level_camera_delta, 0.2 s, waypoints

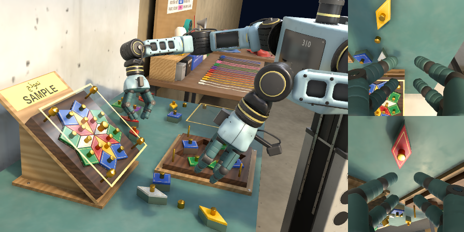R -72 429 1096, 20 90 -38, 90 -1 44, 21, tips 18 -19 131, 19 18 131, -19 18 131, -19 -18 131. L 109 348 633, -41 91 11, -26 0 -97, 21, tips 19 19 131, 19 -19 131, -19 -19 131, -19 19 131. Base. Camera 522, 4 36 93, 99 -10 0

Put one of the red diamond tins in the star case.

R492522502500502501499t500501500i500499500m500500500r500500500 L500500500500500500501t500500500i500500500m500500500r500500500 B500500500
